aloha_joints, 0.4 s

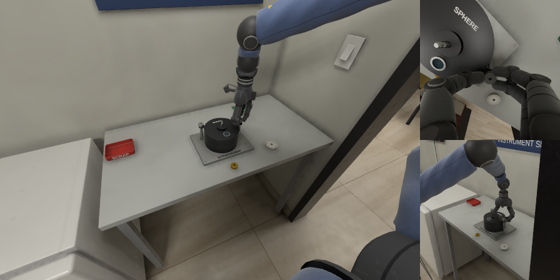R joints 134 39 -140 113 -60 22 -161, 713 -303 107, 0 -1 -100, 73 -69 0, 12, tips 0 -21 159, 15 13 160, -15 15 161. Torso joints 587. Base. Head -13 43. Camera 137 -25 569, 71 -17 -68, -23 -97 0
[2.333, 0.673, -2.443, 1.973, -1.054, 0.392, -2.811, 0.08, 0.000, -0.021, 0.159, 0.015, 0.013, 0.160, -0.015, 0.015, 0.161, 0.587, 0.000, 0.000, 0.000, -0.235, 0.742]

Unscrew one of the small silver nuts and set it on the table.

[2.302, 0.721, -2.326, 1.956, -1.176, 0.399, -2.701, 0.00, 0.000, -0.015, 0.155, 0.015, 0.007, 0.157, -0.015, 0.009, 0.158, 0.587, 0.000, 0.000, 0.000, -0.235, 0.742]
